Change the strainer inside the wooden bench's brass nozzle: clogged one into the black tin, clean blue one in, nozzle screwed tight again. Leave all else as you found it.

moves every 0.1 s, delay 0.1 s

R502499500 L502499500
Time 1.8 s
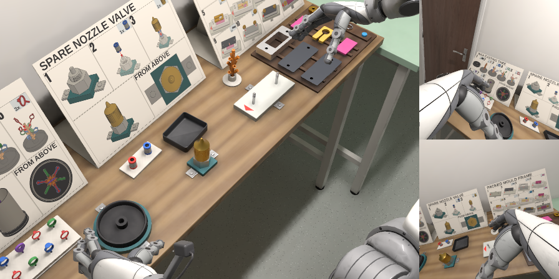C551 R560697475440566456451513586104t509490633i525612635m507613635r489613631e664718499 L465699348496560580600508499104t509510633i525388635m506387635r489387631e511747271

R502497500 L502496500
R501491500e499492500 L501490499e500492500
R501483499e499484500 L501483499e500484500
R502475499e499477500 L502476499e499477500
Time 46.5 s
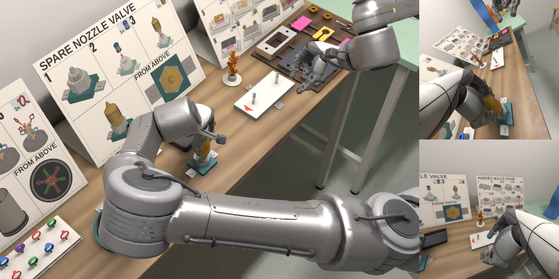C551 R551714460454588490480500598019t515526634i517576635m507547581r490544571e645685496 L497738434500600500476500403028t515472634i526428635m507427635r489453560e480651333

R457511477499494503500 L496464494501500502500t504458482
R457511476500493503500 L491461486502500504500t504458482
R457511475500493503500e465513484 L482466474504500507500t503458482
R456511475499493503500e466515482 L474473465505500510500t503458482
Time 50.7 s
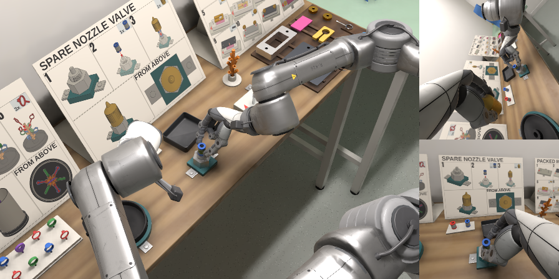C551 R498743434451584477457500590012t515531634i516571635m507547580r490544571e605697474 L465707396463591520473510404028t515472634i526428635m507427635r489453560e499661281

Lt501458482
Rt500503500i500496500 Lt501458482
Ri500496500 Lt501458482
Rt500503500i500496500 Lt501458482
Rt499500500i500499500 Lt501458482
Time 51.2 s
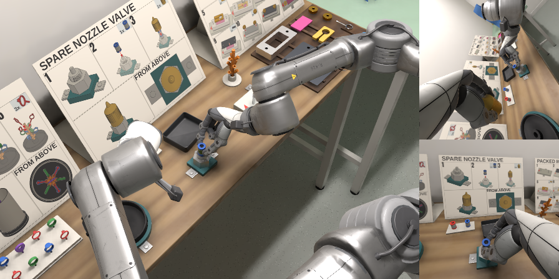C551 R498743434451584477457500590007t516534634i517567636m507547580r490544571e605697474 L465707396463591520473510404028t515472634i526428635m507427635r489453560e499661281

Rt500505499i501495499m500500498r500500499 Lt501458482
Rt501509497i502491497m500500496r500500497 Lt501458482
Rt501511497i502490497 Lt500458482
Rt501511497i502489497m500500496r500500497 Lt500458482
R501490500t501511497i501489497m500500497r500500497 Lt500458482
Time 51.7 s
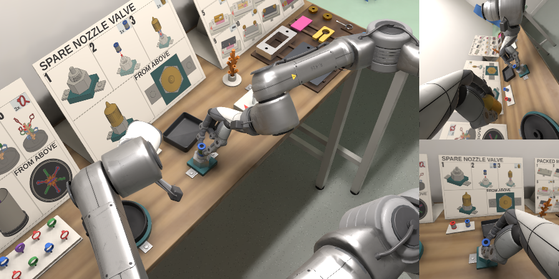C551 R498743434451584477457500590005t516535634i517565635m507547577r490544569e605697474 L465707396463591520473510404028t515472634i526428635m507427635r489453560e499661281

R501479501t501511497m500500497r500500497 Lt500458482
R496480513500506500500t501511497m500500497r500500497 Lt500458482
R488493529500513500500e491485494 Lt500458482
R482506540500518500500t501511497m500500497r500501497e485487488 Lt500458482
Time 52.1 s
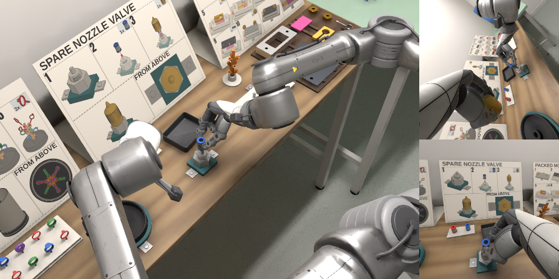C551 R497737436450584478460500592005t516535634i517565636m507547574r490544565e604693474 L465707396463591520473510404028t515472634i526428635m507427635r489453560e499661281

R480514543501519500500e485499485 Lt500458482
R484515537501517500500t501511497m500500497r500501497e485502484 Lt500458482
R489512529501513501500e486494486 Lt500458482
R494506517501508501500t501511497m500501498r499501498e490492490 Lt500458482
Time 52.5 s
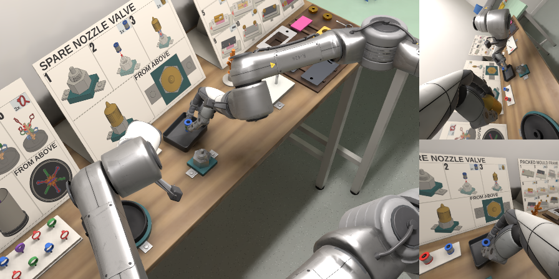C551 R489742453447584491484501599005t516535634i517565636m507547570r490545562e599691469 L465707396463591520473510404028t515472634i526428635m507427635r489453560e499661281

Lt500458482
R501499500500501500500 Lt500458482
R502499500 Lt500458482
Lt500458482
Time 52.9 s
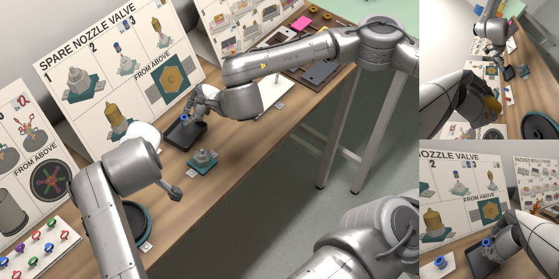C551 R486744458446584495491500600005t516535634i517565636m507548569r489546560e597689467 L465707396463591520473510404028t515472634i526428635m507427635r489453560e499661281

R501504500 Lt500458482
R501512499 Lt499458482
R502518499500501501500 Lt499458482
R502519500 Lt499458482
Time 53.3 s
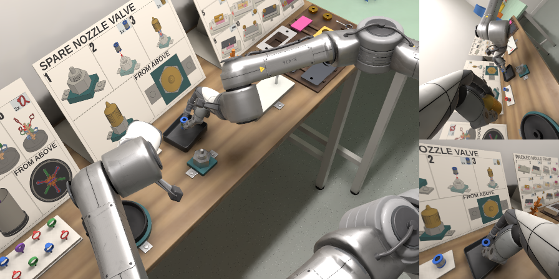C551 R486747458446584495491500600005t516535634i517565636m507548569r489546560e597690466 L465707396463591520473510404028t515472634i526428635m507427635r489453560e499661281

R502516500 Lt499458482
R502511500 Lt499458482
R502505500 Lt499458482
Lt499458481
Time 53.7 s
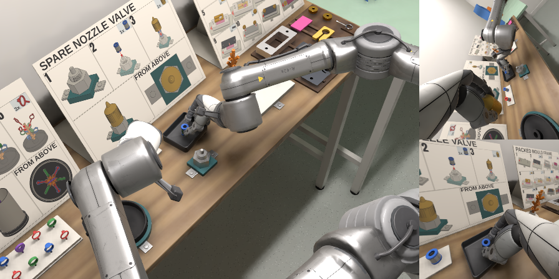C551 R486754458445584495492500600005t516535634i517565636m507548569r489546560e596694465 L465707396463591520473510404028t515472634i526428635m507427635r489453560e499661281

R501499499 Lt499458481
Lt499458482
Lt499458482
Lt499458482
Rt501507498i501493498 Lt499458481
R502499500500499500500t500502500i500498500 Lt499458481
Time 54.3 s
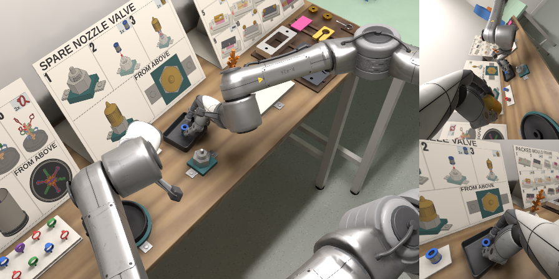C551 R486754458445584495492500600005t516535634i517565636m507548569r489546560e596694465 L465707396463591520473510404028t515472634i526428635m507427635r489453560e499661281

R502500500500498500500t500499500i500501500 Lt499458482
R502500500500497500500 Lt499458482
R501499500500497500500t500499500i500501500 Lt498458482
R501498500500498500500t500499500i500501500 Lt498458481
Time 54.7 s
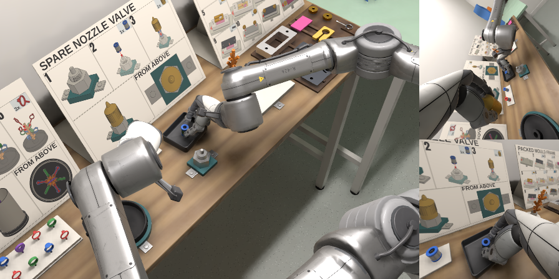C551 R486754458446584494489500599008t516534634i517567636m507548569r489546560e597694466 L465707396463591520473510404028t515472634i526428635m507427635r489453560e499661281

R501496500500498500500t499496500i499504500 Lt498458481
R502488500t499495500i499506500m500500502r500499504 Lt498458482
R501478499500499500500m500497505r500499506 Lt498458482
R496469495500497500500t500498500i500502500m499499508 Lt498458482
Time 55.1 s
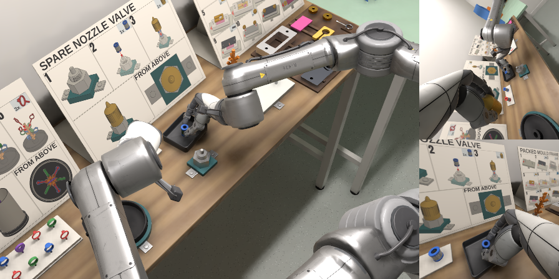C551 R486751458446584493486500599014t515530634i516572636m507548570r489545562e598693467 L465707396463591520473510404028t515472634i526428635m507427635r489453560e499661281

R489467489500493500500m499500505r500499506 Lt498458481
R481476481500488500500m500500503r501499505 Lt498458481
R475486476500485500500m500500502 Lt498458481
R473493475500484501500m500500502r500500502 Lt498458482
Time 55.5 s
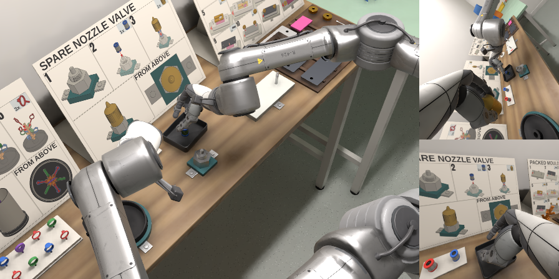C551 R479740451449584485471500596015t515529634i516573636m507546576r489544570e594687464 L465707396463591520473510404028t515472634i526428635m507427635r489453560e499661281

R476498478500485501500m500500502 Lt498458482
R486507486500490501500m500500503 Lt498458482
R496512494 Lt498458481
R501509498m500501502 Lt498458481
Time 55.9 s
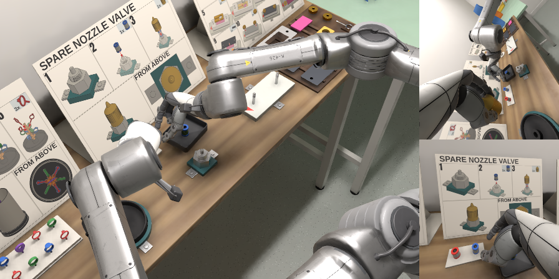C551 R472742444451584477458500591015t515529634i516573636m507546579r489544571e591688459 L465707396463591520473510404028t515472634i526428635m507427635r489453560e499661281

Lt498458482
Lt498458482
Lt497458482
R500501499t500498500i500501499 Lt497458481
R495506498t500497500i500503499e493499489 Lt497458481
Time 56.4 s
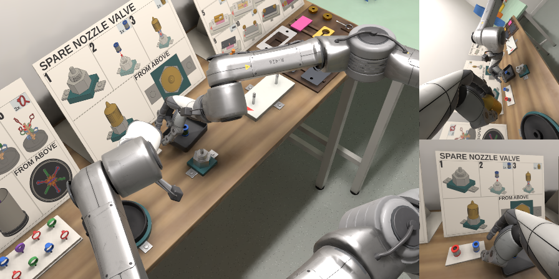C551 R472743444451584477458500591015t515529634i516573636m507547580r489544571e591690459 L465707396463591520473510404028t515472634i526428635m507427635r489453560e499661281

R490511497i500503500e487499481 Lt497458481
R487513496e487505478 Lt497458482
R487514496e487509476 Lt497458482
R489514496 Lt497458481
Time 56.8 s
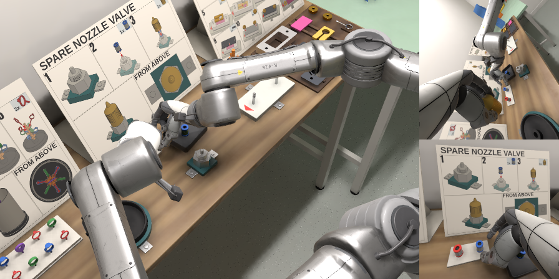C551 R467748443451584477458500591019t514526634i516576636m507547580r489544571e587690453 L465707396463591520473510404028t515472634i526428635m507427635r489453560e499661281

R491510497500500501500 Lt497458481
R496505498 Lt497458481
Lt497458482
R503499500500500500500 Lt497458482
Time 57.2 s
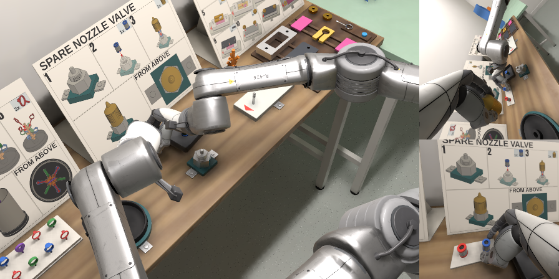C551 R463753442451584477458500591020t514526634i516576636m507547580r489544571e584693446 L465707396463591520473510404028t515472634i526428635m507427635r489453560e499661281

Lt497458481
Lt497458481
Rt501503500i500497500 Lt497458481
Rt501506500i500494500 Lt497458481
R502498500i500494500 Lt496458481
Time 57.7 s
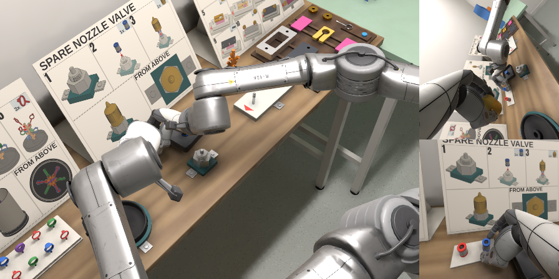C551 R463753442451584477458500591019t515526634i516575636m507547580r489544571e584693447 L465707396463591520473510404028t515472634i526428635m507427635r489453560e499661281

Rt501504500i500494500 Lt496458481
Rt500504500i500494500 Lt496458482
Ri500494500 Lt496458482
Rt501504500i501493500 Lt496458481
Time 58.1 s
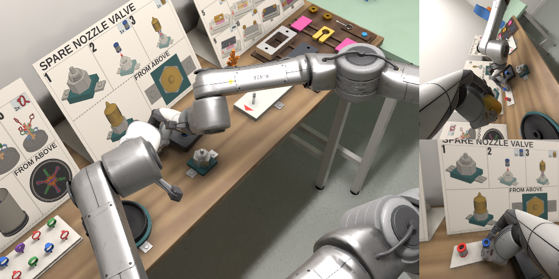C551 R463753442451584477458500591009t516532634i516568636m507547580r489544571e584693447 L465707396463591520473510404028t515472634i526428635m507427635r489453560e499661281

Rt500499500i500497499 Lt496458481
Rt500504499i501494498m500500499 Lt496458481
Rt501509497i502491496m500500497r500500497 Lt496458481
R502496499t501513496i502489496m500500496 Lt496458481
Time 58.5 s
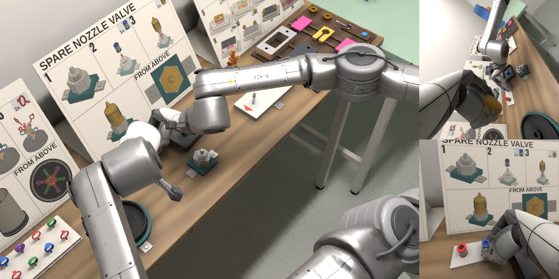C551 R463753442451584477458500591007t516532634i517564636m507547580r489544571e584693447 L465707396463591520473510404028t515472634i526428635m507427635r489453560e499661281

R502487499t501513497r500500497 Lt496458482
R504476499t501512497m500500497r500500497 Lt496458482
R510467497t501511497m500500497r500500497e504477511 Lt496458481
R519465495t501511497m500500497r500500497e509470519 Lt496458481
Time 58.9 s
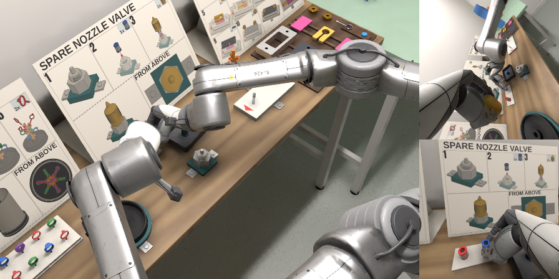C551 R463748442451584477458500591005t516534634i517564635m507547576r489544567e584690448 L465707396463591520473510404028t515472634i526428635m507427635r489453560e499661281

R533472492t501511497m500500497r500501497 Lt496458481
R545481490 Lt496458482
R551487488t501511497m500500497r500501497 Lt495458482
R551488488 Lt495458481
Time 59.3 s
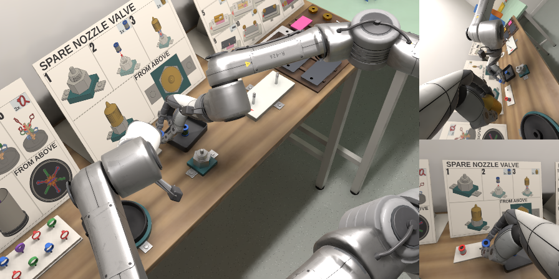C551 R478736439450583477458500591005t516534634i517564635m507547572r489545563e594676463 L465707396463591520473511404028t515472634i526428635m507427635r489453560e499661281

R550490487t501511497m500500497r500501498 Lt495458481
R544494489 Lt495458481
R529504492m500501498r500501499 Lt495458482
R514511496 Lt495458482
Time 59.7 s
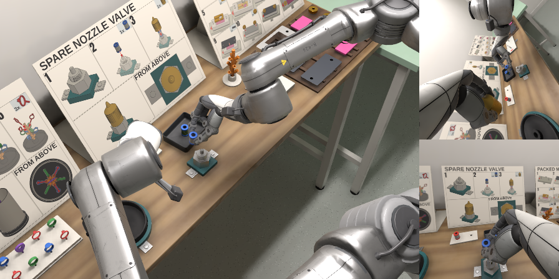C551 R495733435450583477458500591005t516534634i517564635m507547569r489546561e601671471 L465707396463591520473511404028t515472634i526428635m507427635r489453560e499661281

R505510498 Lt495458481
R502503499 Lt495458481
Lt495458481
Lt495458482
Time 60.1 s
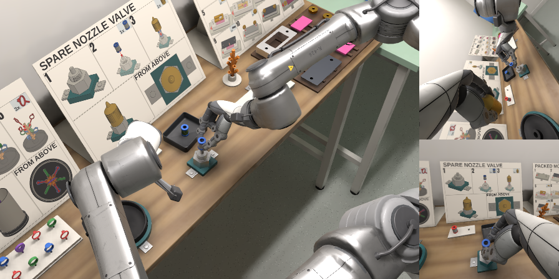C551 R498737434451584477458500591006t516534634i517564635m507548568r489546560e602673472 L465707396463591520473510404028t515472634i526428635m507427635r489453560e499661281

R502500500 Lt495458482
R502505501 Lt495458481
R502510501 Lt495458481
R502510501 Lt495458481
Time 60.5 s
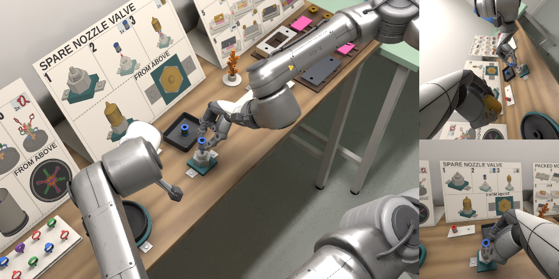C551 R498738434451584477458500591006t516534634i517564635m507548568r489546560e602673472 L465707396463591520473510404028t515472634i526428635m507427635r489453560e499661281

R501509500 Lt495458482
R501508500 Lt494458482
R502507500 Lt494458481
Lt494458481
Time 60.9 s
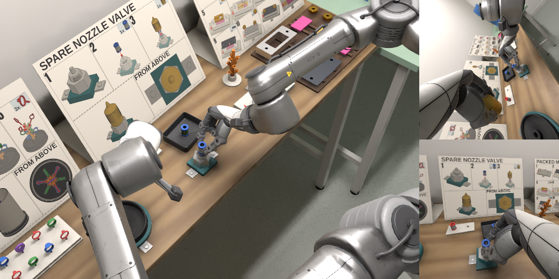C551 R498742435451584477458500591006t516534634i517564635m507548568r489546560e602676472 L465707396463591520473510404028t515472634i526428635m507427635r489453560e499661281

Lt494458481
Lt494458482
Lt494458482
Rt502508498i501494498 Lt494458482
R502500499500501500500t500502500i500498500 Lt494458481
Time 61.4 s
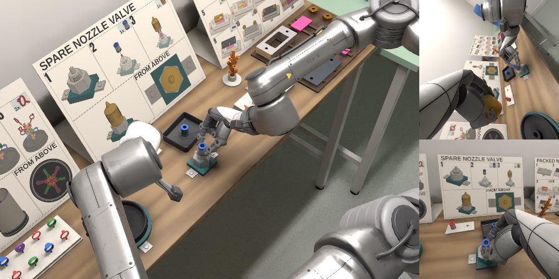C551 R498743435451584477458500591006t516534634i517564635m507548568r489546560e602676472 L465707396463591520473510404028t515472634i526428635m507427635r489453560e499661281

R502500499500502500500t500499500i500501500 Lt494458481
R501500499500503500500 Lt494458482
R501499499t500499500 L504499502t494458482
R501498499500502500500t500499500i500501500 L510502509498500498500t494458482
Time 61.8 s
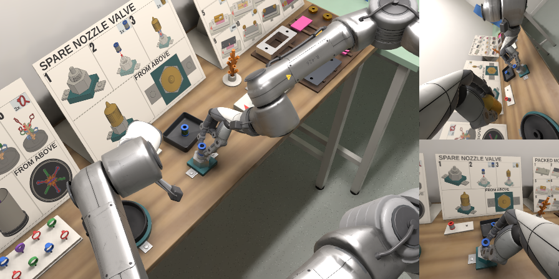C551 R498743435450584478460501592008t516533634i517566636m507548568r489546560e601677471 L465707396463591520473510404028t515472634i526428635m507427635r489453560e499661281

R502495500500502501500t499496500i499504500 L518507519497500495500t494458481
R502486500t499493500i499509500m500500502r500498504 L526511530495500491500t494458481
R506476502501501500500t498491500i499511500m500499508r500497507 L532515537494500489500t494458481
R517469507501502499500t499490500i500512500m499500506r500497507 L535516540494500489500t493458482
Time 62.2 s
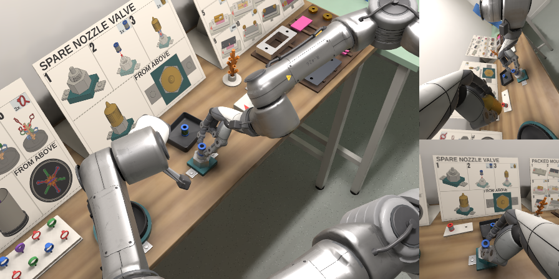C551 R498741435449584479462500593014t515529634i517570635m507548569r489546561e601675471 L471710403470594516474508404028t515472634i526428635m507427635r489453560e494656288

R529469513500503499500t498489500i500511500m499500507r500499506 L535517540494500489500t493458482
R540474518500504498500t498489500i500511500m499500505r500500504 L535516540494500489500t493458482
R546480521501504498500t499493500 L535517539495500489500t493458481e486486557
R549483522501504498500m500499503 L535518539495500489500t493458481
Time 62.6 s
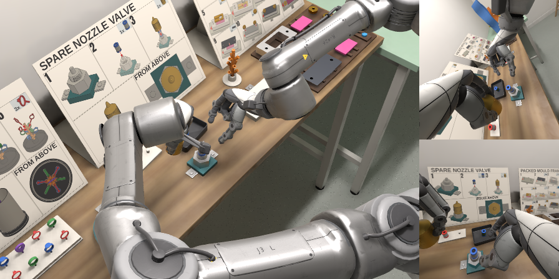C551 R508730440450584482466500594034t513516634i516584635m506548577r489543570e609666477 L485718420486599507475503403028t515472634i526428635m507427635r489453560e486649309

R549483521501505497500r500500501 L530519534495500490500t493458482
R548483521500505497500 L520521521497500493500t493458482
R548483521500505497500 L509519509t493458482
R548483521501505497500 L503511500t493458481
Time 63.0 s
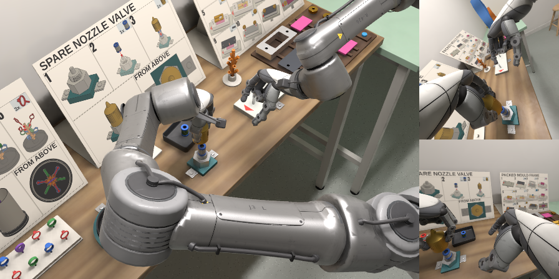C551 R527723449451586486472500596039t512513634i516588635m506547580r489543571e624659485 L497727433499600499475499403028t515472634i526428635m507427635r489453560e482647330

R549482521501505497500 Lt493458481
R548483521500504497500 Lt493458482
R545485520500504498500 Lt493458482
R536488517501503498500 Lt493458482
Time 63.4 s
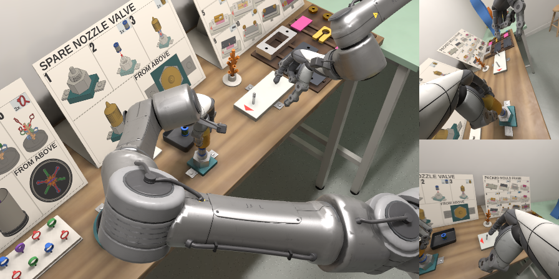C551 R547716459452587490479500598039t512513634i516588635m506547580r489543571e642652491 L497731433500600500475500403028t515472634i526428635m507427635r489453560e481648331

R525492511501503498500 L501498500t493458482
R512496505 Lt493458482
R504498501 Lt493458482
Lt493458482
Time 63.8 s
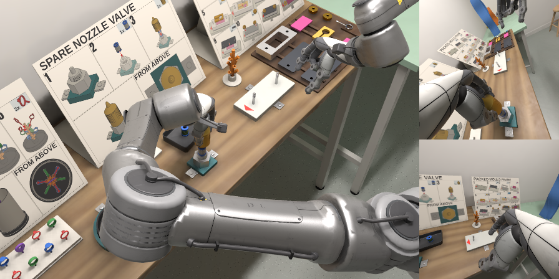C551 R557713464453588492483499598039t512513634i516588635m506547580r489543571e652649492 L497730434500600500475500403028t515472634i526428635m507427635r489453560e481648331

Lt493458482
L502500500t493458482
L502506500t493458482
L502512499t493458482
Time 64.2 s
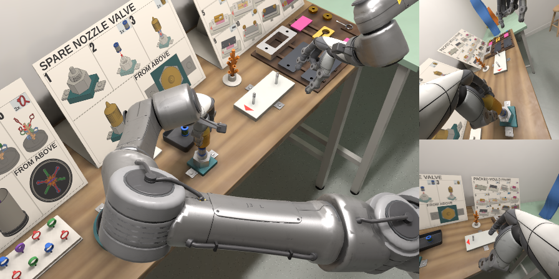C551 R557712464454588492483499598039t512513634i516588635m506547580r489543571e652649492 L497731434500600500475500403028t515472634i526428635m507427635r489453560e481648331

L501516499t493458482
L501517499t493458482
L502515500t493458482
L502513499t493458482
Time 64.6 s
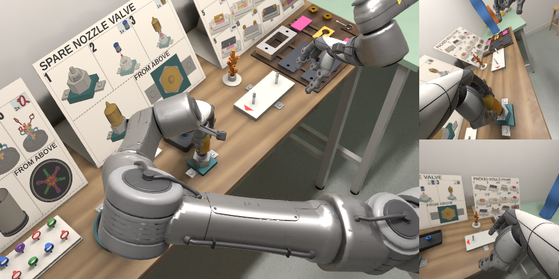C551 R557712464454588492483499598039t512513634i516588635m506547580r489543571e652649492 L497737434500600500476500403028t515472634i526428635m507427635r489453560e480650333

L502510499t493458482
L502507499500504500500t493458482
L502502500500514500500t493458482
L501500500500527500500t493458482i498520493m500520492
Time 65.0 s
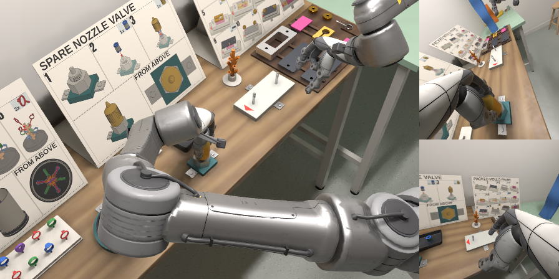C551 R557712464454588492483499598039t512513634i516588635m506547580r489543571e652649492 L497743434500600500474500404028t515472634i526428635m507427635r489453560e479653334

L502500500500542500500t494458481
L502500500500552500500t494458481
L503500500500557500500t494458481i496518493e496522540
L503500500499558500500t494458481
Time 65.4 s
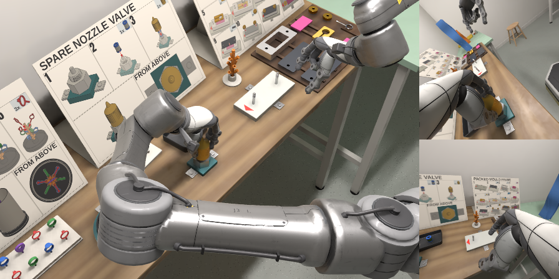C551 R557712464454588493483499598039t512513634i516588635m506547580r489543571e653649492 L497743434499600500428500431028t515473634i528429635m508427636r489453560e476664338

L503499500499558500500t494457481
L503499500499558500500t494457481i496517494m498519492
L503499500499558501500t494457481e511506558
R502499499 L503499501499558502500t494457481
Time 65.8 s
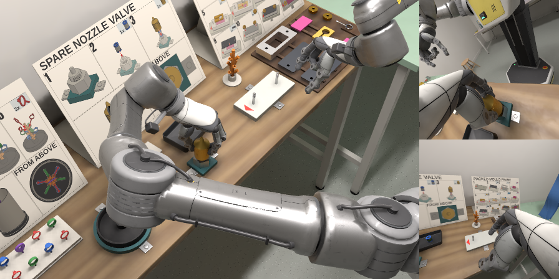C551 R557713464454588493483499598039t512513634i516588635m506547580r489543571e653649492 L497743433501600502400501506028t515473634i527430634m508428635r489453560e477669357

L503499501499558502500t494457481
L503499501498558502500t494457481i496518494e518494546
L504499501498559502500t494457481
L504499500499559502500t494457481
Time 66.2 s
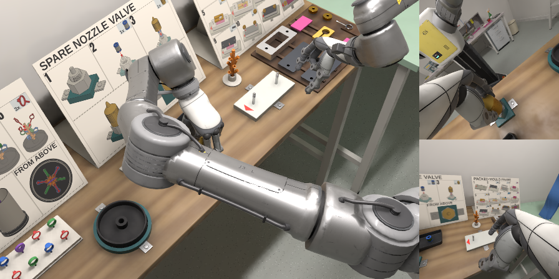C551 R557713464454588493483499598039t512513634i516588635m506547580r489543571e652649492 L497743433501600501437500578028t515473634i527429635m508428635r489453560e482668375

L504499500499558501500t494458481
L504499500499558501500t494458481e514475517
L504499500500558502500t494458482e514469512
L504499500500558502500t494459482m498520492e509473502
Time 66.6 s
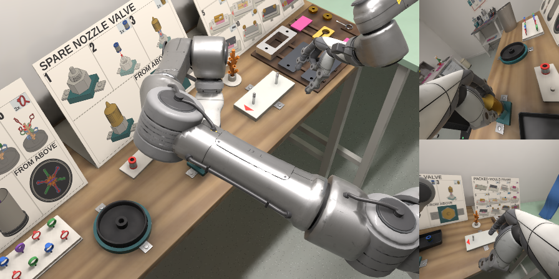C551 R557712464454588492483499598039t512513634i516588635m506547580r489543571e652649492 L497743434502600500515500599028t515472633i528428635m508427635r489453560e487661384

L503499500500558501500t494459482i496520493e503480493
L503499500500558500500t494460483
L503499499500559500500t494460483
L503499499501559501500t494460483i495520493m499521491
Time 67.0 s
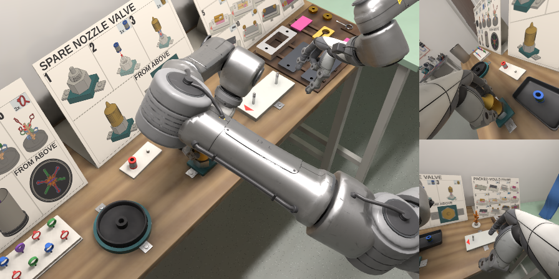C551 R557712464454588492483499598039t512513634i516588635m506547580r489543571e652649492 L497743434501600499583500556028t515472633i528428635m508427636r489453560e488651381

L503499500501558500500t494460483
L503499500501558500500t494460483
L503499500501558500500t495460483
L503499499501558500500t495460483
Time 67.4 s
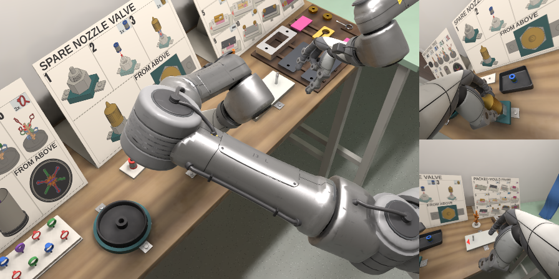C551 R557712464454588492483499598039t512513634i516588635m506547580r489543571e652649492 L497743434500600499597500476028t515472633i527428635m508426636r489453560e484647365

L503499499500558499500t495460483
L503499499500552499500t495460483e496502457
L502498500501531499500t495460483
L503498500502511499500t495459483
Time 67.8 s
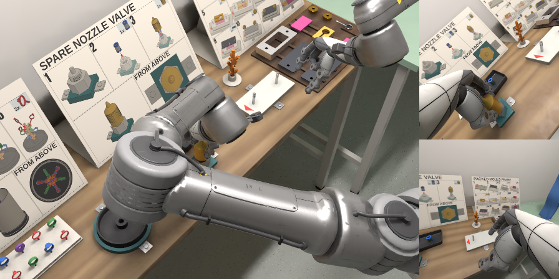C551 R557712464454588492483499598039t512513634i516588635m506547580r489543571e653649492 L497743434499600498551499414028t515472633i527428635m508427635r489453560e481647344

Lt495459483
Lt495459483
L503499500t497472491i498513496m499514495
L503499500500499500500t498493498i499503499m500503499
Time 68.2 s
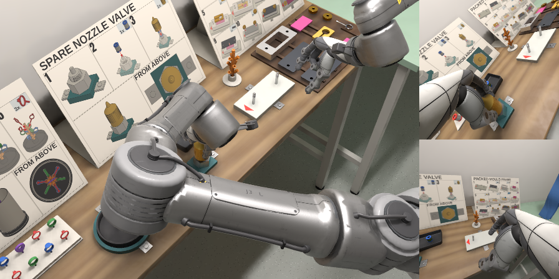C551 R557712464454588492483499598039t512513634i516588635m506547580r489543571e653649492 L497743434500600500542500409028t515472633i527428635m508427635r489453560e481648341

L503499500500497500500t500501500i500499500m500499500
L503499500500495500500
L502499500500491500500i500499500
L502499500500480500500t500500499i500499500m500500499
